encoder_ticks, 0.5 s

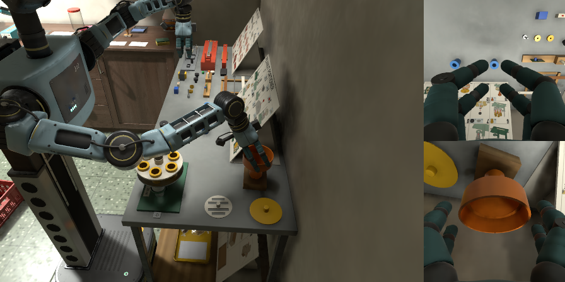R joints 71 3 -53 50 -138 77 111, 690 -44 1000, 43 11 -89, -26 97 0, 108, tips 19 -62 131, 19 62 131, -19 62 131, -19 -62 131. L joints 118 80 -96 105 -79 110 116, 407 400 1146, 0 -1 -100, 1 100 -1, 15, tips 19 16 131, 19 -15 131, -19 -15 131, -19 15 131. Torso joints 739. Base. Camera 588 -749 1631, -5 77 -64, 100 6 0
2851,2086,1444,2618,475,2925,3312,108,19,-62,131,19,62,131,-19,62,131,-19,-62,131,3391,2963,960,3247,1147,3295,3370,15,19,16,131,19,-15,131,-19,-15,131,-19,15,131,739,0,0,2048

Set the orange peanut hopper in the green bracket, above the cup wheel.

2851,2066,1439,2567,473,2889,3298,105,19,-59,131,19,59,131,-19,59,131,-19,-59,131,3391,2963,960,3248,1148,3295,3370,15,19,16,131,19,-16,131,-19,-15,131,-19,15,131,739,0,0,2048
